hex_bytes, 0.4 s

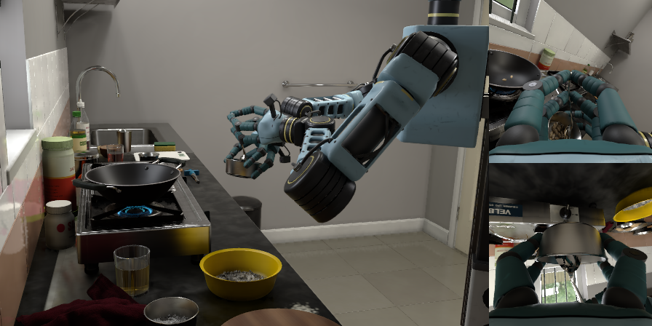R 0 308 1305, -65 60 -47, 54 -7 -84, 72, tips 19 -43 131, 19 45 131, -19 47 131, -19 -45 131. L -17 189 1265, -85 -3 52, 47 -48 74, 0, tips 18 6 131, 19 -6 131, -19 -7 130, -19 5 130. Camera 493, 0 22 97, 100 -2 0

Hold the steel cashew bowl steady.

7E381280C8368F17A67D78008008008008008008008008008008008008017747EE8157F56F4FFF800800800800800800800800800800800800
